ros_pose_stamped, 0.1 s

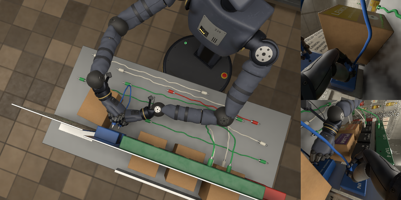R 691 -53 247, 65 28 -71, -39 92 0, 4, tips 16 34 124, 16 60 124, 7 45 63, -10 43 56, -22 42 51. L 690 -51 70, 79 -4 -62, -35 80 -50, 5, tips 15 -33 124, 16 -61 124, 7 -45 63, -10 -43 56, -22 -42 51. Base. Camera 631 140 1345, -11 -13 -99, -68 73 -2
right_pose: {position: {x: 0.6909, y: -0.0533, z: 0.2471}, orientation: {x: -0.187, y: 0.905, z: 0.075, w: 0.374}}
right_gripper: {position: 0.0037}
right_thumb: {thumb_x: 0.0157, thumb_y: 0.0340, thumb_z: 0.1237}
right_index: {index_x: 0.0158, index_y: 0.0604, index_z: 0.1245}
right_middle: {middle_x: 0.0066, middle_y: 0.0449, middle_z: 0.0627}
right_ring: {ring_x: -0.0101, ring_y: 0.0434, ring_z: 0.0558}
right_little: {little_x: -0.0218, little_y: 0.0416, little_z: 0.0512}
left_pose: {position: {x: 0.6899, y: -0.0513, z: 0.0702}, orientation: {x: -0.278, y: 0.855, z: -0.158, w: 0.408}}
left_gripper: {position: 0.0050}
left_thumb: {thumb_x: 0.0153, thumb_y: -0.0332, thumb_z: 0.1239}
left_index: {index_x: 0.0157, index_y: -0.0610, index_z: 0.1244}
left_middle: {middle_x: 0.0069, middle_y: -0.0455, middle_z: 0.0626}
left_ring: {ring_x: -0.0100, ring_y: -0.0433, ring_z: 0.0556}
left_little: {little_x: -0.0221, little_y: -0.0421, little_z: 0.0506}
base: {forward: 0.0000, left: 0.0000, turn_left: 0.000}

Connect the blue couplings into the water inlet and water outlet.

right_pose: {position: {x: 0.6923, y: -0.0529, z: 0.2470}, orientation: {x: -0.185, y: 0.903, z: 0.079, w: 0.379}}
right_gripper: {position: 0.0000}
right_thumb: {thumb_x: 0.0188, thumb_y: 0.0595, thumb_z: 0.1126}
right_index: {index_x: 0.0208, index_y: 0.0339, index_z: 0.1117}
right_middle: {middle_x: 0.0065, middle_y: 0.0450, middle_z: 0.0627}
right_ring: {ring_x: -0.0102, ring_y: 0.0437, ring_z: 0.0556}
right_little: {little_x: -0.0212, little_y: 0.0407, little_z: 0.0520}
left_pose: {position: {x: 0.6915, y: -0.0507, z: 0.0705}, orientation: {x: -0.278, y: 0.855, z: -0.158, w: 0.408}}
left_gripper: {position: 0.0000}
left_thumb: {thumb_x: 0.0157, thumb_y: -0.0446, thumb_z: 0.1200}
left_index: {index_x: 0.0176, index_y: -0.0506, index_z: 0.1213}
left_middle: {middle_x: 0.0069, middle_y: -0.0455, middle_z: 0.0627}
left_ring: {ring_x: -0.0102, ring_y: -0.0435, ring_z: 0.0555}
left_little: {little_x: -0.0214, little_y: -0.0412, little_z: 0.0514}
base: {forward: 0.0002, left: 0.0000, turn_left: 0.000}
